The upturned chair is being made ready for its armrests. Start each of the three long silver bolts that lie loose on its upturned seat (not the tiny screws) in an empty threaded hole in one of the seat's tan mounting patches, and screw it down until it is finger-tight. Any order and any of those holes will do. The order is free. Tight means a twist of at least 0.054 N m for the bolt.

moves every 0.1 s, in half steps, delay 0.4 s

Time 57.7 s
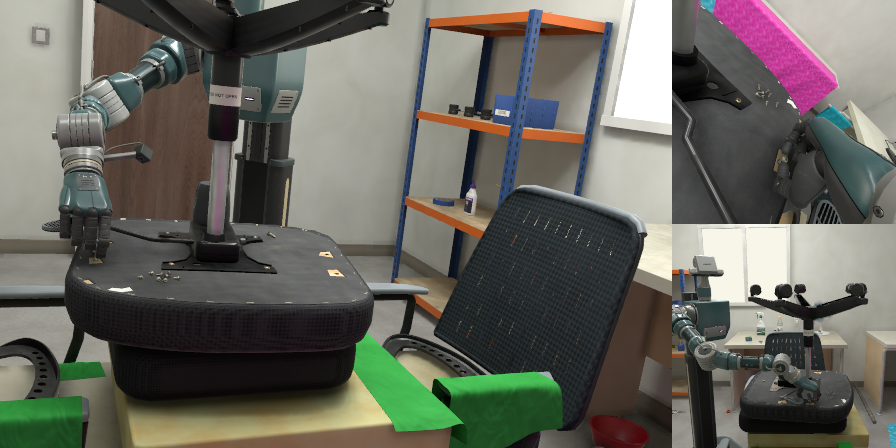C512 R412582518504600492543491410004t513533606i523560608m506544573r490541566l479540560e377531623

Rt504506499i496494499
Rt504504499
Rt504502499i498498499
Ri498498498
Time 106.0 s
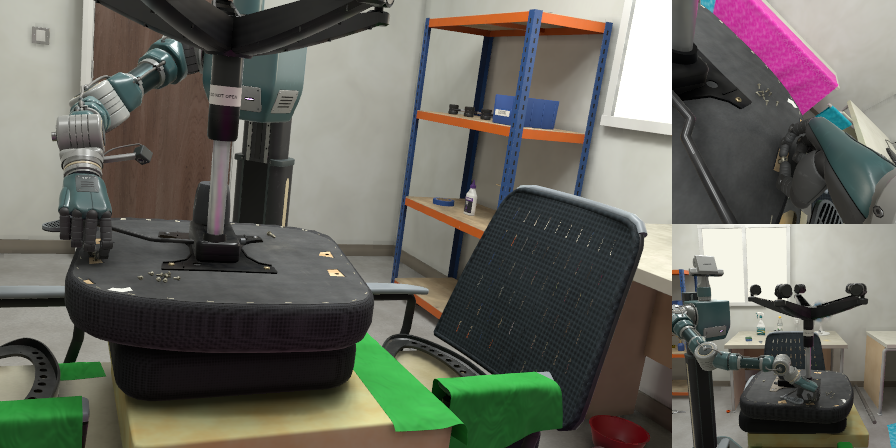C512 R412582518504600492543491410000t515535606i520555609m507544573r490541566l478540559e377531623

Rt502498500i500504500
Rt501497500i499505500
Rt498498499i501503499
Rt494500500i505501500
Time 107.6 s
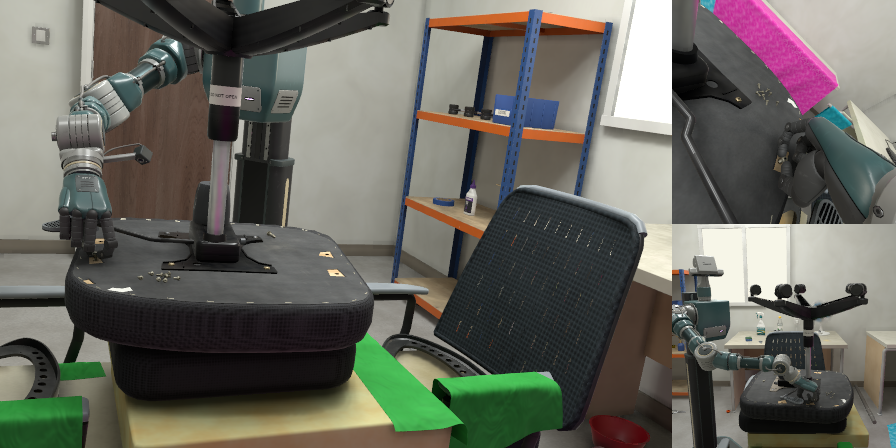C512 R412582518504600492543491410000t512537607i524553608m507544573r490541566l478540559e377531623

Rt505504498
hold
Rt503504498
Rt502501499i500499499
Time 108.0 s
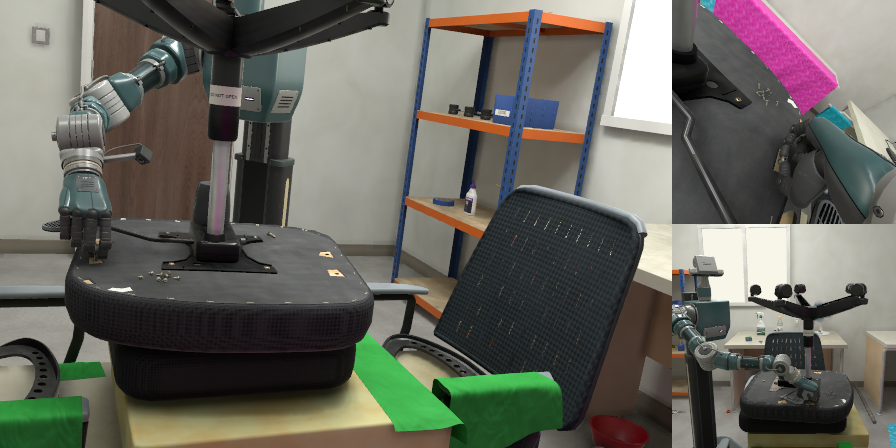C512 R412582518504600492543491410000t516535606i520555609m507544573r490541566l478540559e377531623

Rt502499499i499503499
Rt502497500i499505500
Rt501498500
Rt499498500i500502500
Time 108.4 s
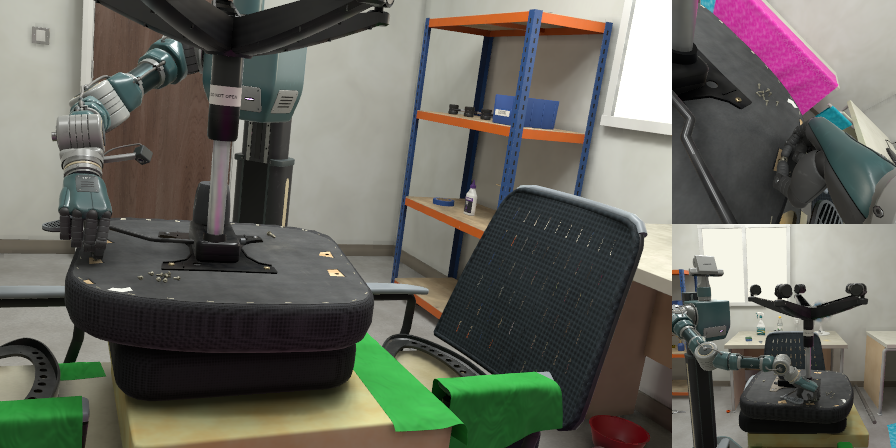C512 R412582518504600492543491410000t518535606i519555609m507544573r490541566l478540559e377531623

Ri501501500
Rt498500500
Rt500501500i500501500
Rt499500500i499502499m500500501
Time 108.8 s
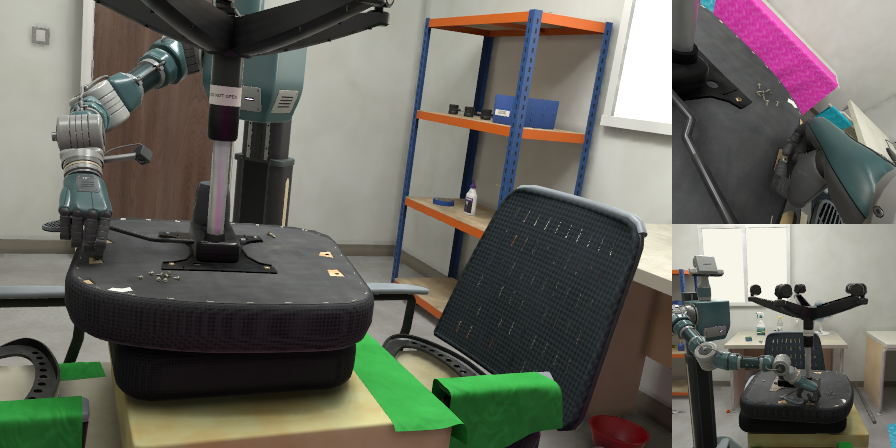C512 R412582518504600492543491410005t519532606i519560608m507544573r490541566l478540559e377531623

Rr500499500l501499501
Rt499501501i500498500
Rt499505500i500495500
Rt500505500
Rt500504500i500495500
Rt501498500i501495500
Rt500499499i500499499
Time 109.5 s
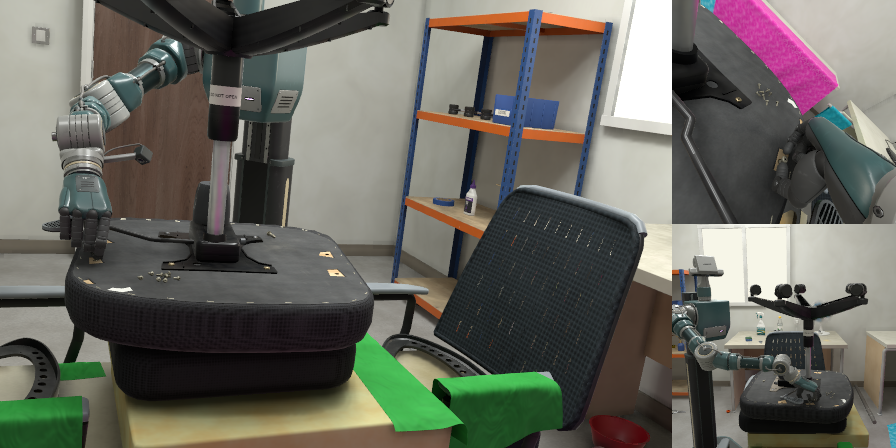C512 R412582518504600492543491410003t517533606i518559608m507544574r490540566l479539560e377531623

Rt501501498i501498498m500500498r500501498l500501498
Rt500503498m500500497r500500497l501500497
Rt500504499i500497499m500500497r500500497
Ri500497499m500500497r500500497l500500498
Rm500500497r500500497l500500498
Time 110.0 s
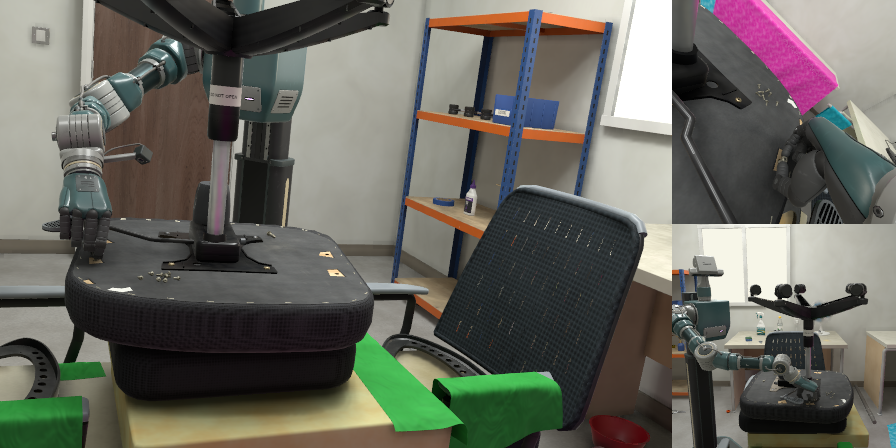C512 R412582518504600492543491410001t517534606i519556608m507544574r490540565l479539559e377531623

Rm500500497
Rm500500497r500501498l500501498
hold
hold
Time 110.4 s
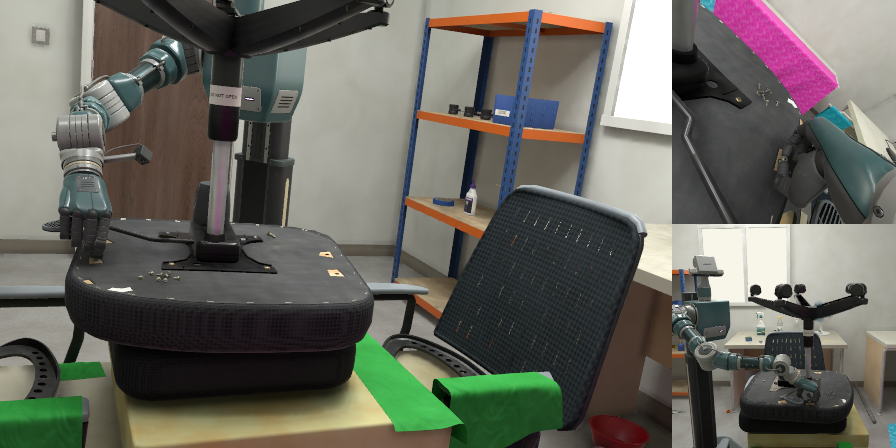C512 R412582518504600492543491410000t517535606i519556608m507544570r490540562l479539556e377531623

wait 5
Ri500498499m500500501r500500501l500500501
Rt500499500i500503500m500500502r500500502l500500502
Rt500498500i501505500m500500503r500500503
Rt497498500i503504500m500500503l500500502
Rt494499500i506501500m500500503r500500502
Rt491501500i507497500r500500502l501499502
Rt492502500i506496500m500500502
